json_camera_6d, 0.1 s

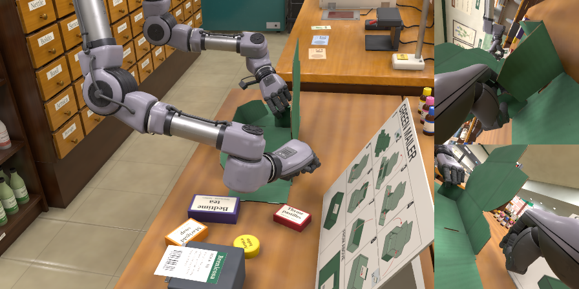R 208 61 1093, 54 48 69, 57 -81 12, 0, tips 21 44 80, 20 45 124, 5 44 75, -11 40 66, -27 38 60. L 199 -78 1380, 51 86 8, 14 -18 97, 0, tips 8 -34 107, 21 -46 107, 5 -48 63, -12 -43 55, -28 -40 51. Base. Camera 1504, -6 -87 -49
{"right": {"position": [0.208, 0.061, 1.093], "rotation": [-0.616, -0.332, 0.715, 0.574, -0.810, 0.118], "gripper": 0.000, "thumb": [0.021, 0.044, 0.080], "index": [0.020, 0.045, 0.124], "middle": [0.005, 0.044, 0.075], "ring": [-0.011, 0.040, 0.066], "little": [-0.027, 0.038, 0.060]}, "left": {"position": [0.199, -0.078, 1.380], "rotation": [-0.851, 0.481, 0.209, 0.140, -0.176, 0.974], "gripper": 0.000, "thumb": [0.008, -0.034, 0.107], "index": [0.021, -0.046, 0.107], "middle": [0.005, -0.048, 0.063], "ring": [-0.012, -0.043, 0.055], "little": [-0.028, -0.040, 0.051]}, "base": [0.000, 0.000, 0.000]}

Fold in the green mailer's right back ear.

{"right": {"position": [0.222, 0.050, 1.115], "rotation": [-0.614, -0.330, 0.717, 0.577, -0.808, 0.122], "gripper": 0.000, "thumb": [0.021, 0.044, 0.081], "index": [0.021, 0.047, 0.124], "middle": [0.005, 0.044, 0.075], "ring": [-0.012, 0.039, 0.067], "little": [-0.027, 0.038, 0.060]}, "left": {"position": [0.198, -0.070, 1.383], "rotation": [-0.860, 0.467, 0.205, 0.143, -0.165, 0.976], "gripper": 0.000, "thumb": [0.019, -0.055, 0.097], "index": [0.020, -0.034, 0.097], "middle": [0.005, -0.046, 0.064], "ring": [-0.012, -0.044, 0.055], "little": [-0.028, -0.040, 0.050]}, "base": [0.000, 0.000, 0.000]}
